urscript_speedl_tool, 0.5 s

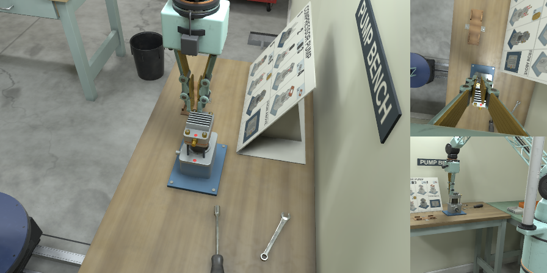R -12 536 606, 0 100 0, 98 0 -20, 11. Base. Camera 725, 2 74 68, 100 -2 0

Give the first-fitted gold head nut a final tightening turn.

speedl(in_tool([-0.002, 0.003, 0.000, 0.01, 0.01, 0.33]), a=5)
rq_move(218)
set_base([0.000, 0.000, 0.000])
